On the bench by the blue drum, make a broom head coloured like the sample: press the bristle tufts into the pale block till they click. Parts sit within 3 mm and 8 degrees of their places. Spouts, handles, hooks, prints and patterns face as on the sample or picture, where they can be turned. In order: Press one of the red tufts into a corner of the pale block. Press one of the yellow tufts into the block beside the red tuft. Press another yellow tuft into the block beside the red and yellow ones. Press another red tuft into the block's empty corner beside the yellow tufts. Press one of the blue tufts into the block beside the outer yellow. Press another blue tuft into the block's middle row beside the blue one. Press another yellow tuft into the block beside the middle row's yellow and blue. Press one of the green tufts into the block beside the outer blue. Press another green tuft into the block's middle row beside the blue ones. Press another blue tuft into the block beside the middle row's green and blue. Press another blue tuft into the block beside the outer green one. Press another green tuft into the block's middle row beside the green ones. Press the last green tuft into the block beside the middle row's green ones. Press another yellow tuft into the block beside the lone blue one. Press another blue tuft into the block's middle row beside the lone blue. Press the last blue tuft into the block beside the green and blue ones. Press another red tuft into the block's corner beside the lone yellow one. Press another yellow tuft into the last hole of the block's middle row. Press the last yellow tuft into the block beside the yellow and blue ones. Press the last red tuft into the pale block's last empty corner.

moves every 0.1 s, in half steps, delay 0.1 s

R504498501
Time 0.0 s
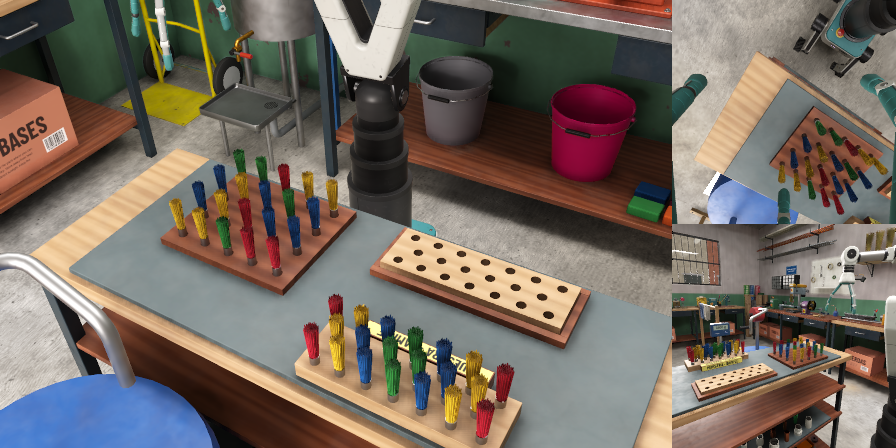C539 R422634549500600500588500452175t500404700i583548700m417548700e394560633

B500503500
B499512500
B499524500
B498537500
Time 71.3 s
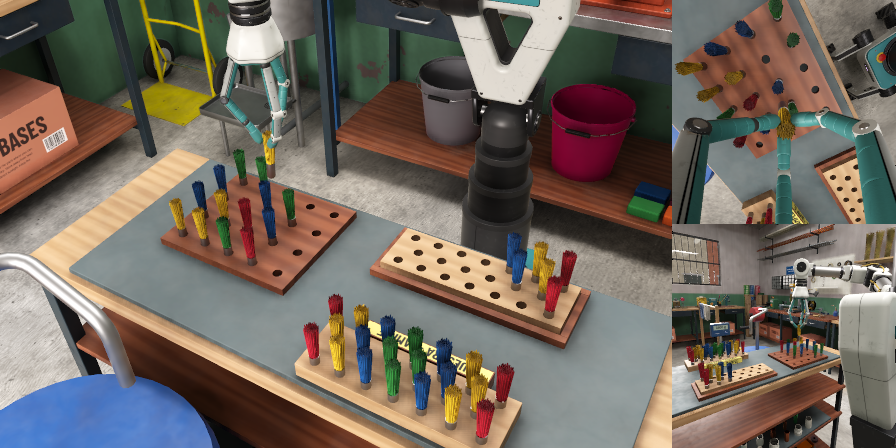C539 R469655492500600500600500496014t500489698i512508699m488507699e444588575

R627506423e540472400
R627506425e544476399
R625508423e551478398
R625508425
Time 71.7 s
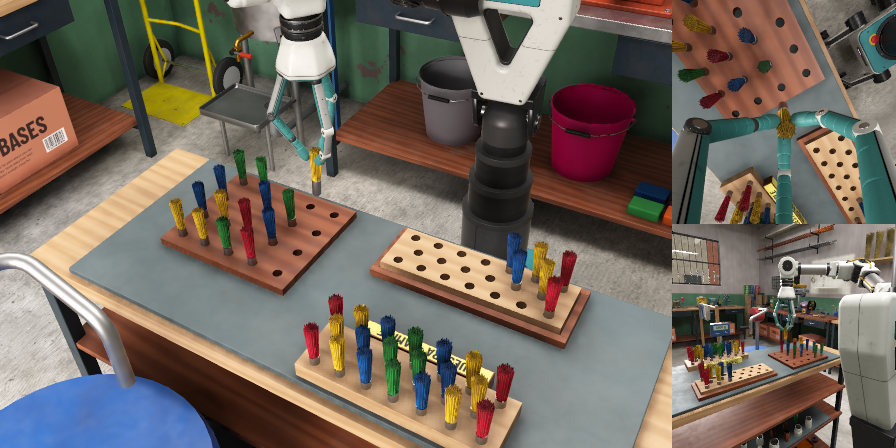C539 R486656481500600500600500495014t500489698i513508699m488507698e449584562

R625508425
R625508425
R625506425498500498500
R625506425
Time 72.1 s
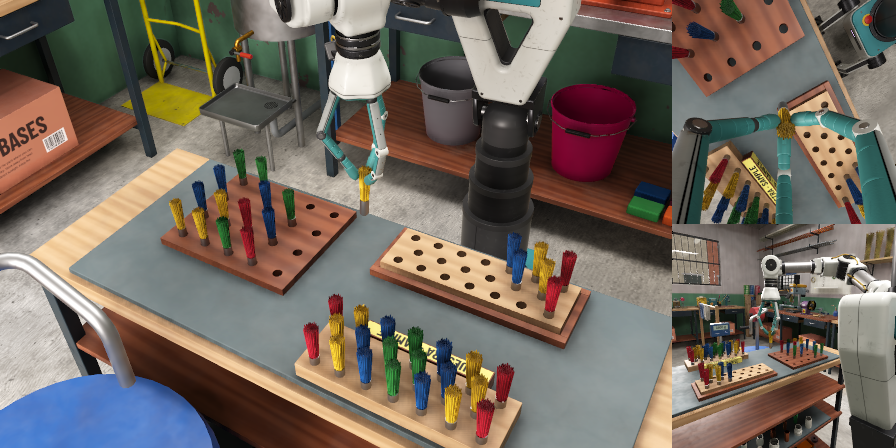C539 R507657467500600501600500495014t500489698i513508699m488507698e462581541

R627506425t500517494i473485487m527488488
R627506423
R627508423e597506409
R625508425e602508414
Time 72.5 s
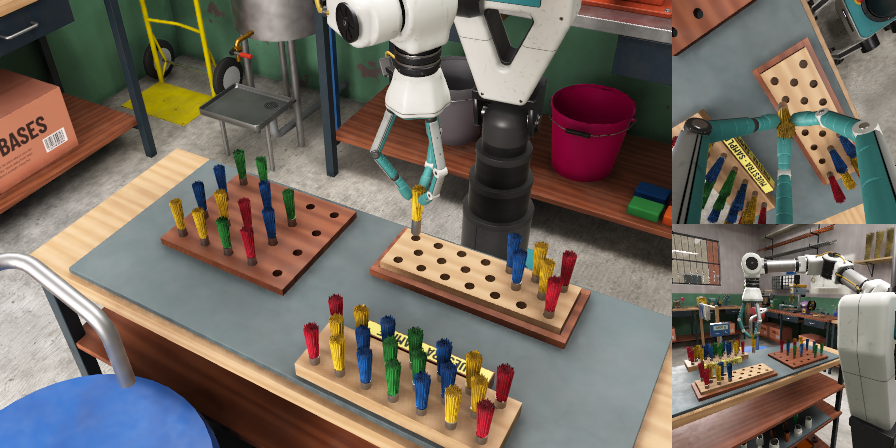C539 R524659457501600501600499496014t500489698i513508699m488507699e472581529

R625510425
R622520426498500498500
R618534429
R599550442
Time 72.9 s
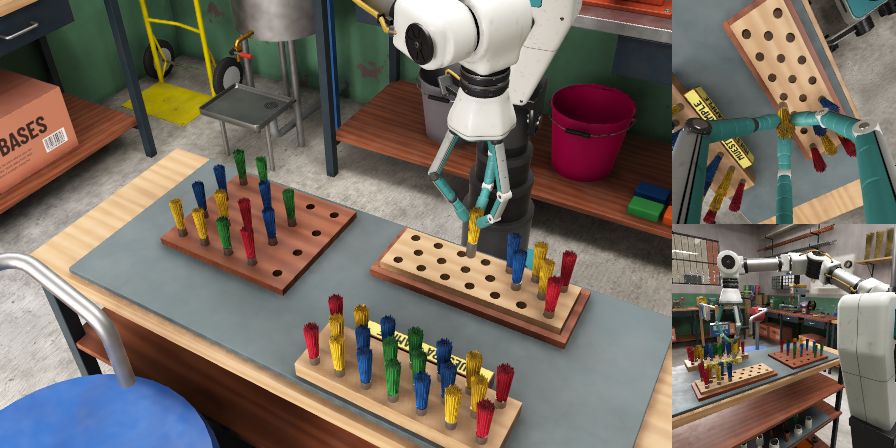C539 R545661443502600501600498496014t500489698i513508699m488507699e493584512

R578562454
R553560470
R532550482
R518530493t500516494i472485486m528488487
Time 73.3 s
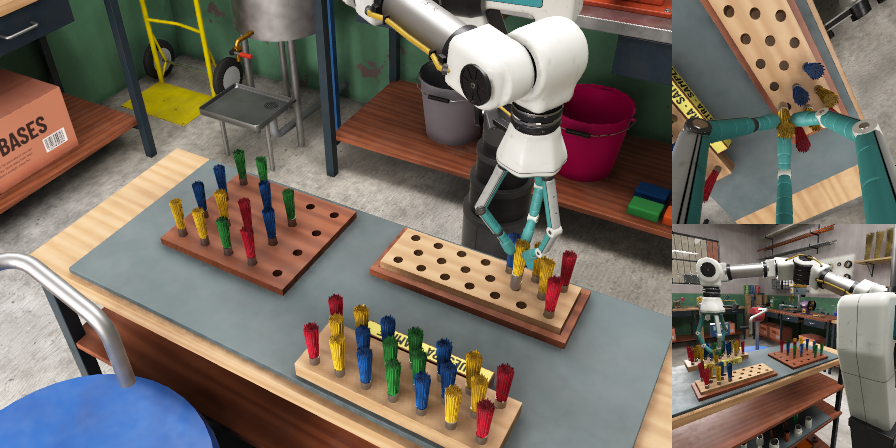C539 R557670435502600501600498495014t500489698i513508699m488507699e502590506

hold
R504504501
hold
hold
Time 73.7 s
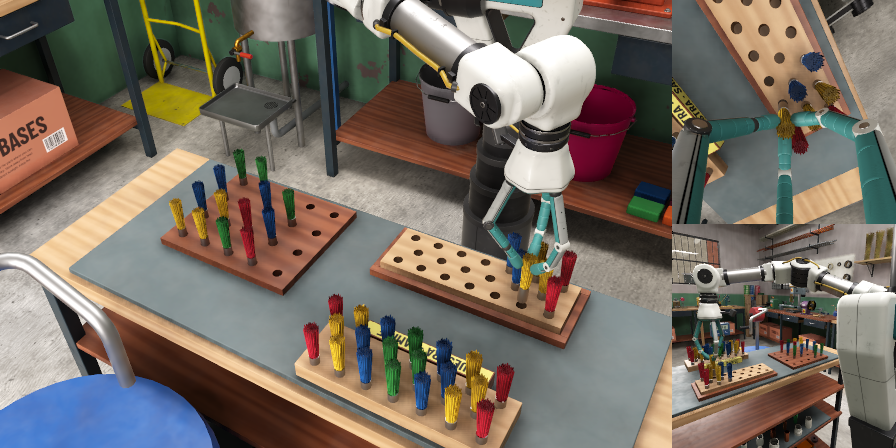C539 R559673435502600500600498496014t500488698i512508699m488508698e502591505

R502498500
hold
R502502500
R502508500
R502516500498500498500
R504520503
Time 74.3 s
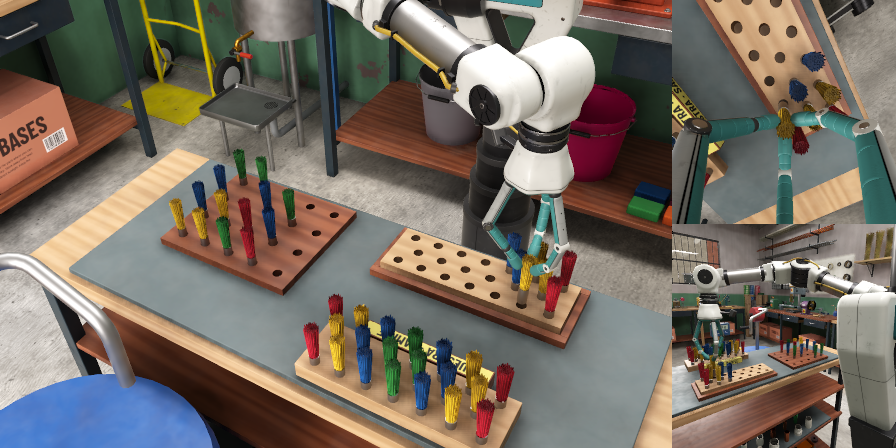C539 R558674435502600500600498496014t500488698i512508699m489508698e502592505

R504524503
R504528503500500500500
R504528501
R502528500
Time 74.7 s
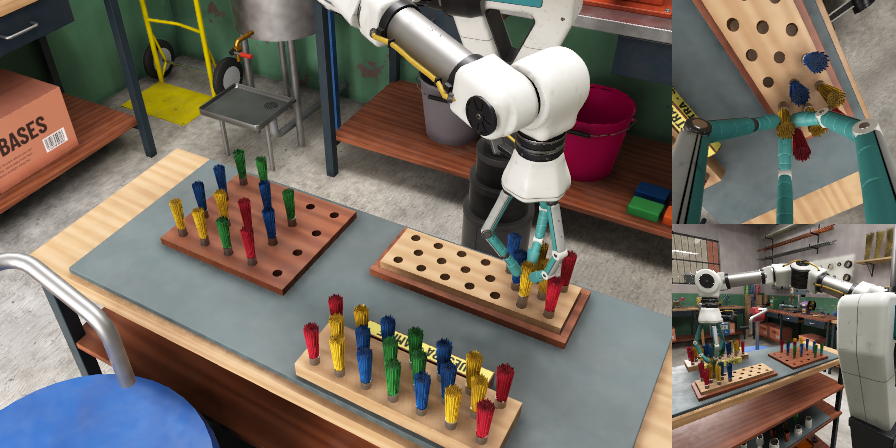C539 R558678435504600499600496496014t500488698i512508699m489508698e501593505

R502526500
R502528500
R502528500t500516495i472486487m527487488
Rt500519493i475485489m524484489
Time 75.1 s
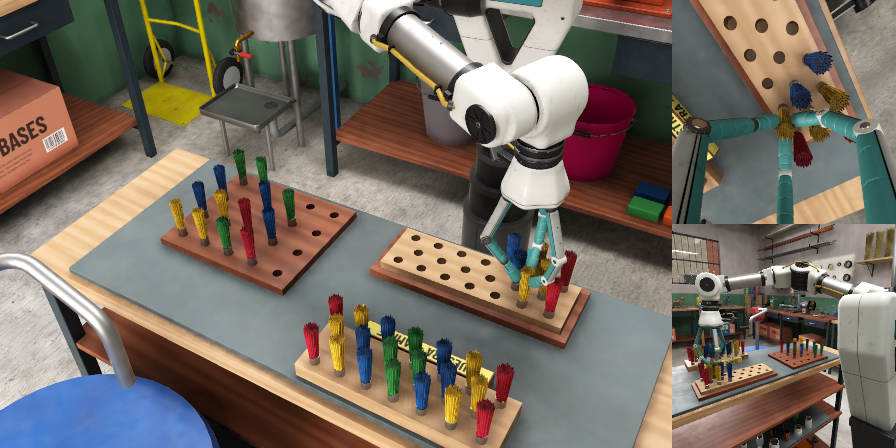C539 R559680435504600499600496495014t500489697i512507698m489508698e501595504

hold
hold
R502512500t500509497i487492495m513493495
R504502501t500499500i499500500m501501500
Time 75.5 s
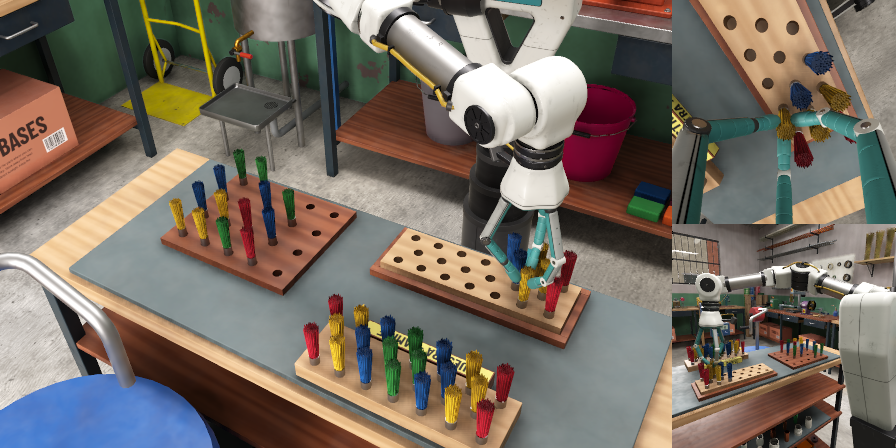C539 R558680435504600499600496495013t500489697i512507698m488507698e501595504

R504500501i501500500m500501500
R504498501t500498500i501500500m499502500
R504492503t500498500i501501500m499502500
R504486503t500498500i501501500m498502500
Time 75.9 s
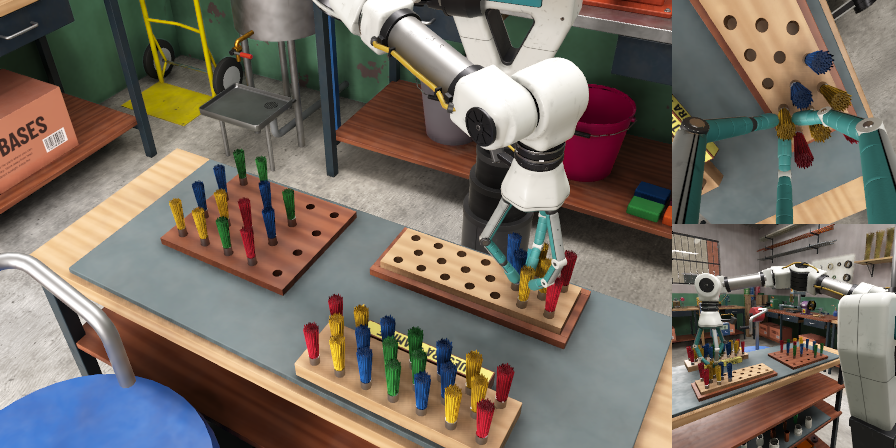C539 R559680434503600500600497496018t500486697i515508698m487509698e501595504

R502474502t500498500
R499462504
R488446510
R471438523500500502500t500499500m499500500
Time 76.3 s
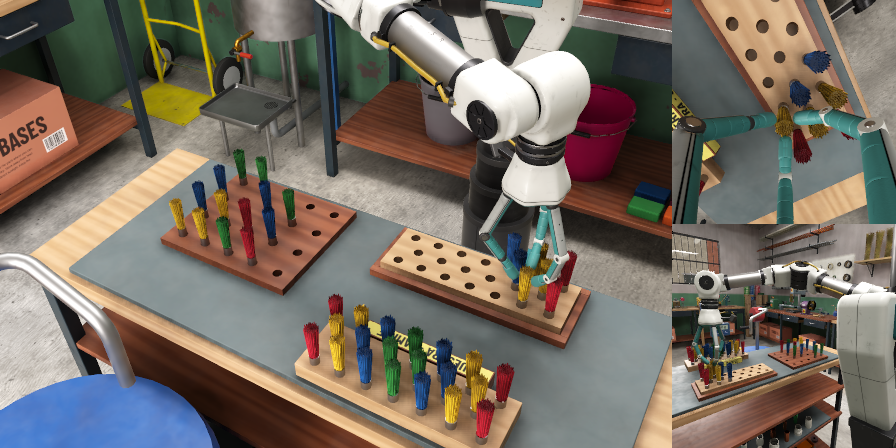C539 R558676435503600500600497496022t500484697i516509698m485510698e501592505

R441450541t500497501i501501501m498500501
R411466560t500496502i502501501m497500501
R390484572i502501501
R381492579502500500500t500498501e392480573
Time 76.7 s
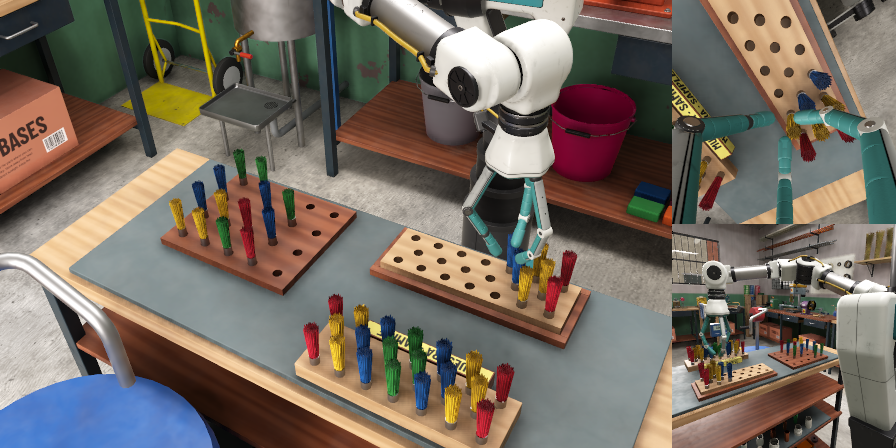C539 R551670440503600499600497496026t500481699i517510699m483510699e493588510

R378496582t500499500i501501500
R378498582502500502500
R378498582
R378500580
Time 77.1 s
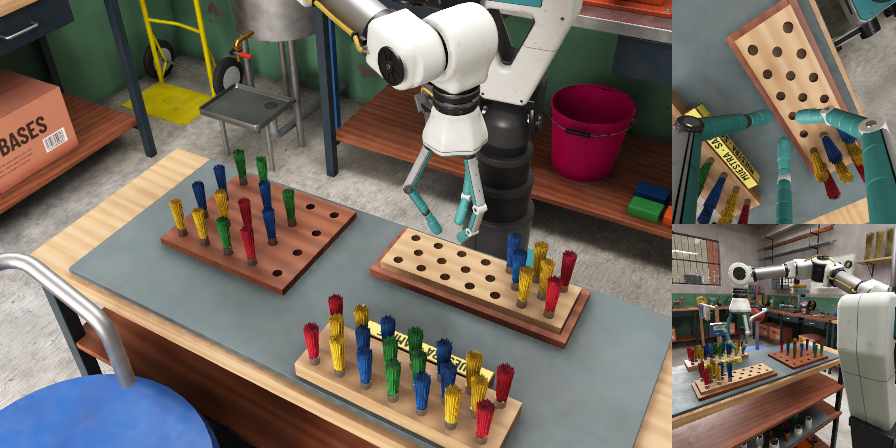C539 R531669452502600499600498496029t500479699i518511699m482510699e476585523

R380500580
R380498580m499500500
R380498580502500502500
R378498582e428512608
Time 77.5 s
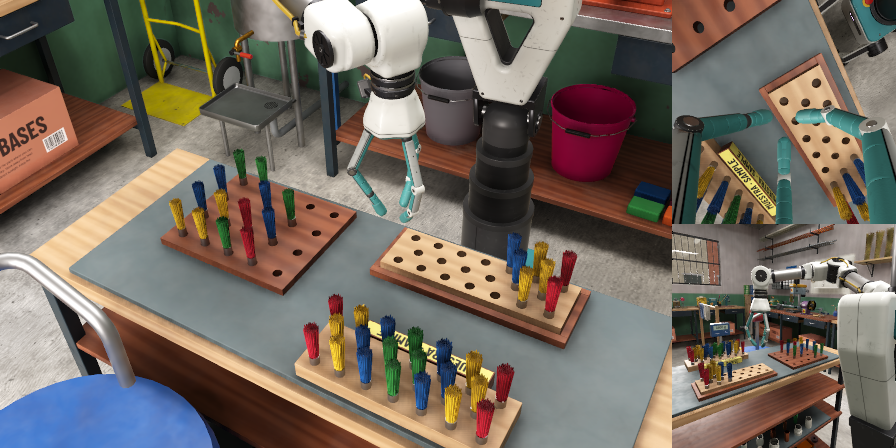C539 R512669464502600499600498496029t500479699i518511699m482510699e461585539

R378498582e436512610
R378498580
R380498580
R383500579502500502500
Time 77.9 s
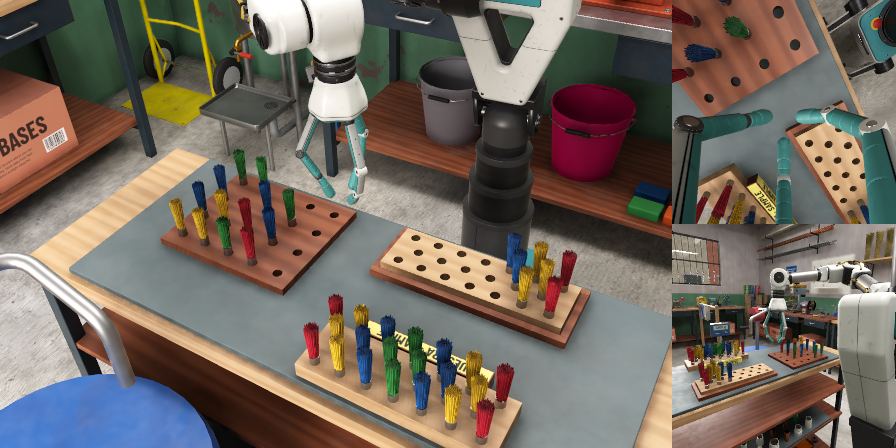C539 R492669477501600499600499495030t500479699i518511699m482510699e450587556

R392508573
R410518562
R439528543
R467532524
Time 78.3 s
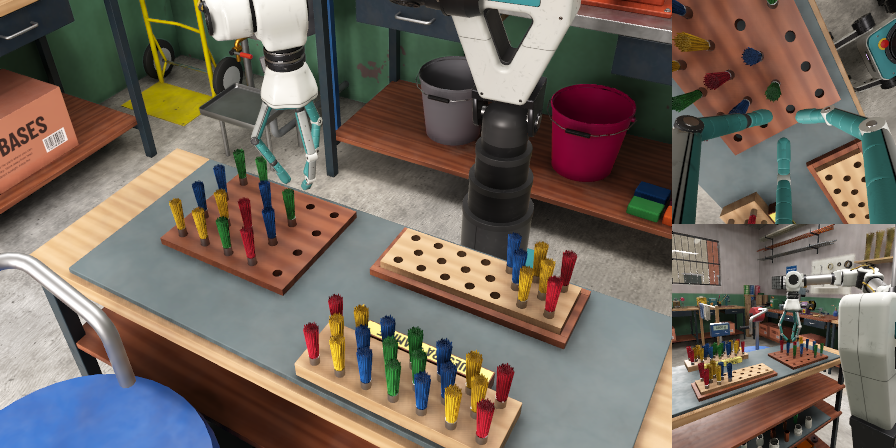C539 R474670489501600500600499495030t500479699i518511699m482510699e443592572

R488526510
hold
hold
hold
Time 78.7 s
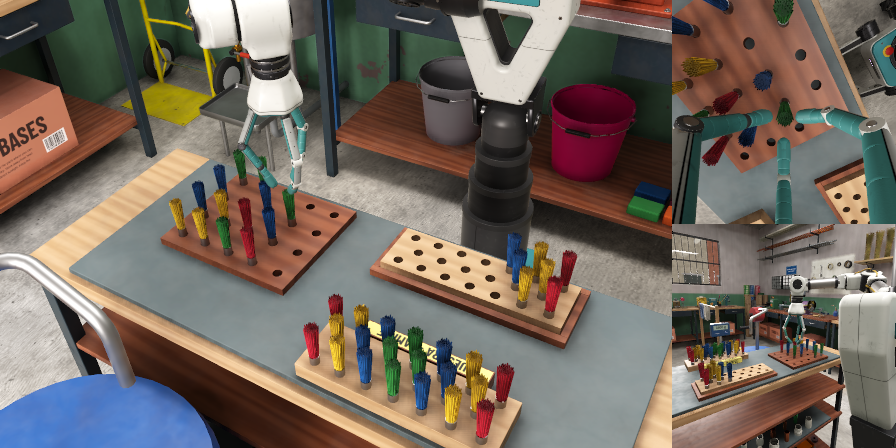C539 R470675492501600500600499495030t500479699i518511699m482510699e441595576

hold
R504510501
R504522503
R504530503e498508500
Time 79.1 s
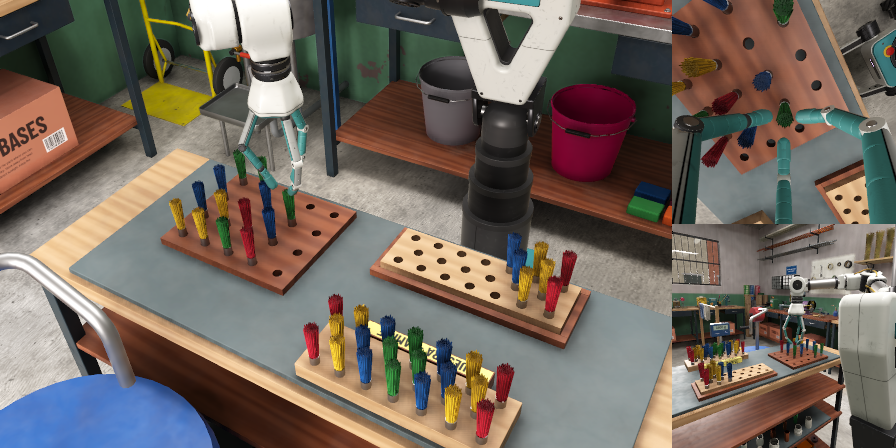C539 R470675492500600500600500495030t500479699i518511699m482510699e441595576

R502532502t500502500i499499500m502499500
R502526500t500504500i497498500m506497500
R502518500t500504500m503498500
Rt500504500i497498500m503498500
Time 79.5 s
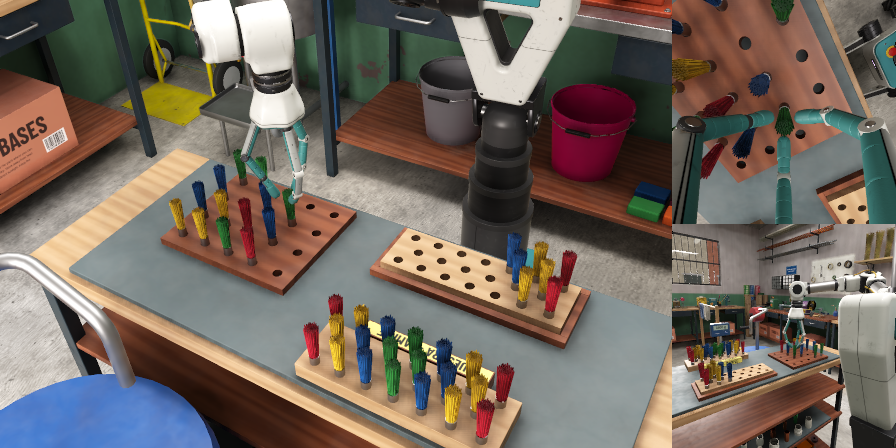C539 R470681492500600500600500495022t500482699i516509699m486508699e441596575

R504504501t500504500i497498500m503498500
Rt500504500i497498500
R504494501t500503500i496498500m503499500
R502482500t500504498i495497498m505497498
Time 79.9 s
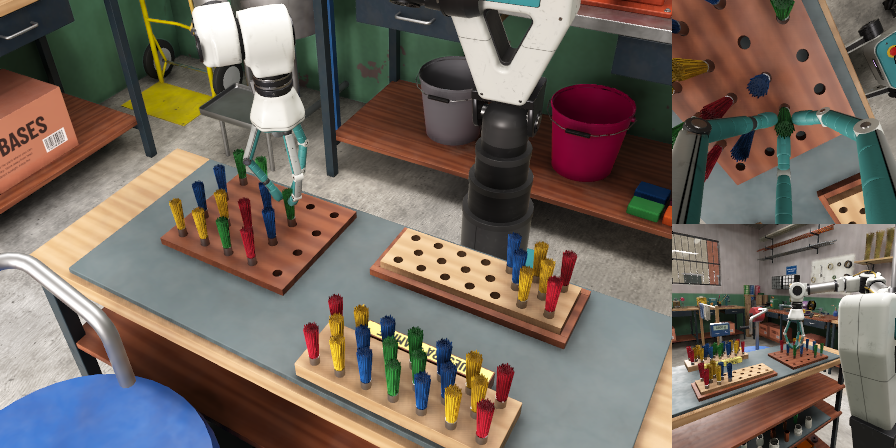C539 R470681492500600500600500495018t500486700i514508699m487507699e441597575

R504468501t500512496i485491494m515491494
R506442499t500519492i475485488m525486488
R515422497t500520492i474485488m527485488
R544420484
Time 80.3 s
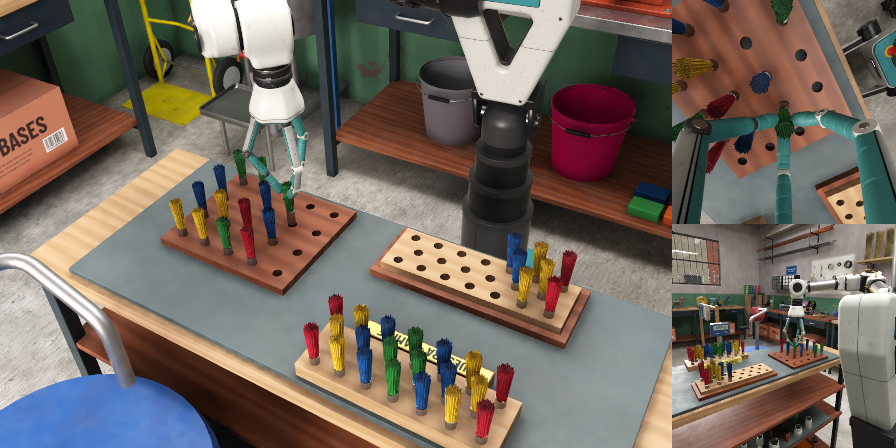C539 R470676492500600500600500495014t500488698i512508699m488507699e441595576

R580432469m526485488
R608454456i475484488e535456427
R626474449
R632488448
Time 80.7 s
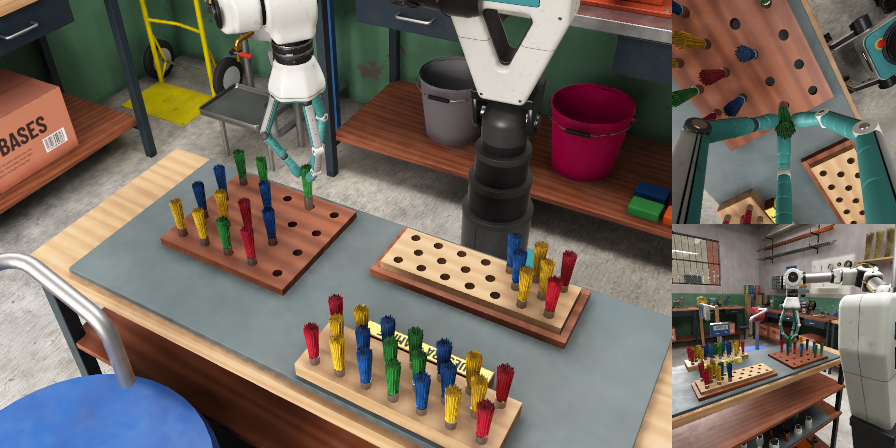C539 R481666487500600500600500495014t500488698i512508699m488507699e444590570

R634496449500500498500
R634498449
R635498447
R634498449498500498500e563482408
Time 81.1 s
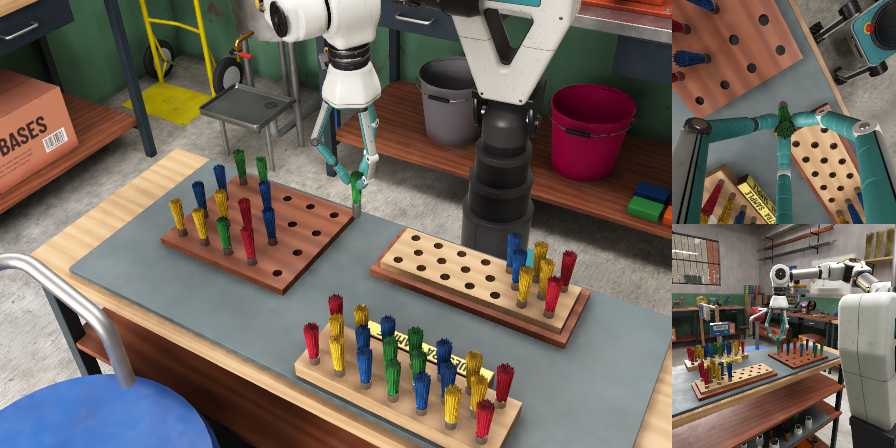C539 R502666478500600501600500495014t500488698i512508699m488507699e452584554

R634498449e569482410
R635498447498500498500e572486412
R635498447e578490411
R635502447
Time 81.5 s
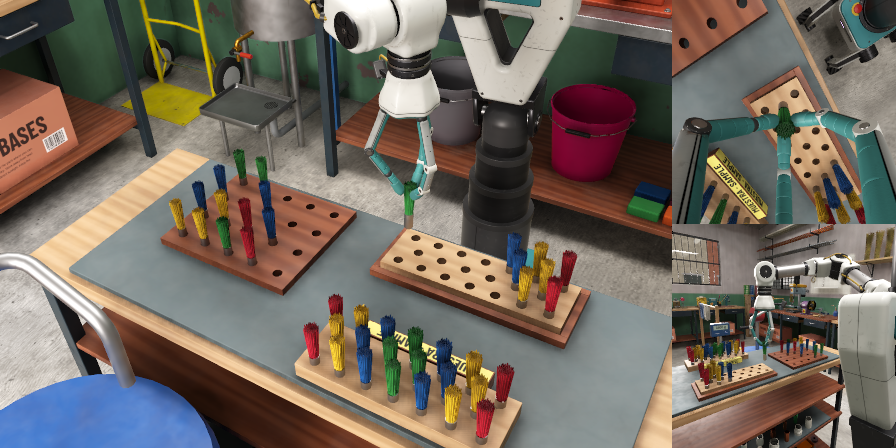C539 R522666470501600500600499495014t500488698i512508699m488507699e463581539

R630508448498498498500
R619520456
R599530462
R570536475
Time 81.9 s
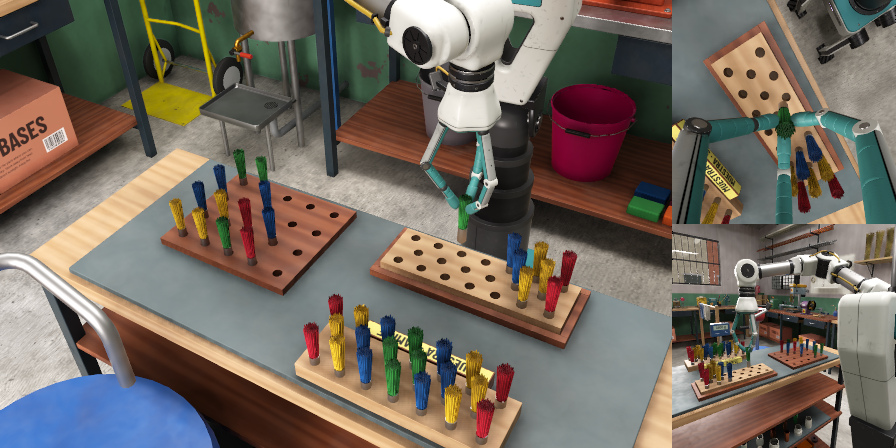C539 R544668461502600500600498496014t500488698i512508699m488507699e479581522

R544536484
R522526494
hold
hold
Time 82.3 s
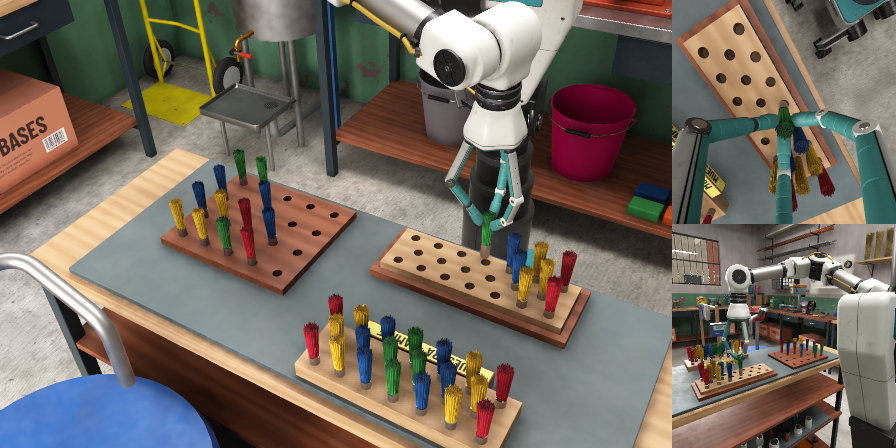C539 R549673459502600500600498496014t500488698i512508699m488507699e483583519

hold
hold
R504504501
R504510501498500498500
R504514501t500518493i474485487m527485487
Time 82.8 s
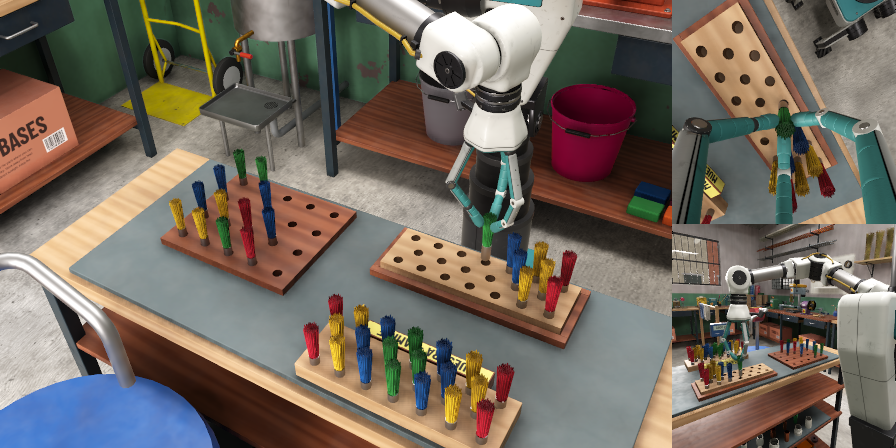C539 R549674459502600500600498496014t500488698i512508699m488507699e483584518

R504518501
R504524501
R504528501
R502528500
